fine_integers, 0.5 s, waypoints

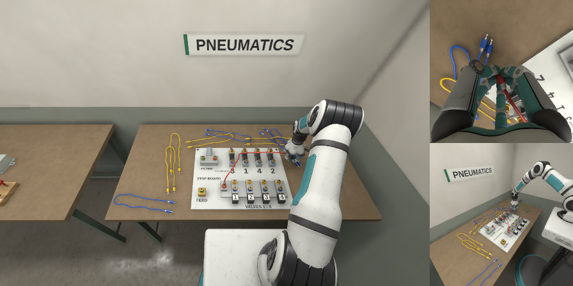R 619 -261 76, -1 -12 -99, 8 99 -12, 9, tips 0 -18 145, 10 -4 145, 5 7 143, -7 8 144, -12 -3 145. Base. Camera 20 185 933, 64 0 -77, 0 -100 0
61891,-26097,7579,-1285,-31261,1902,871,0,-1794,14486,964,-373,14531,544,685,14314,-704,762,14359,-1246,-345,14534,0,0,0

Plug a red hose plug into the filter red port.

61879,-25863,5004,-1286,-31261,1893,1328,-100,582,12851,-2517,526,11521,-1127,-1673,11943,894,-1437,12260,2260,263,11631,0,0,0
